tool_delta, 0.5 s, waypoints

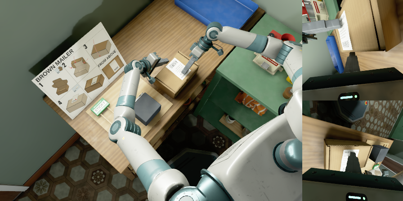R 185 1125 598, -43 83 -35, -48 -54 -69, 0. L 92 1151 675, 64 58 51, -45 82 -36, 0. Base. Camera 2069, 1 93 36, 100 -1 0

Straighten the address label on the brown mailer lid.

R454496506500500500501 L504502502500500500501 B500500500
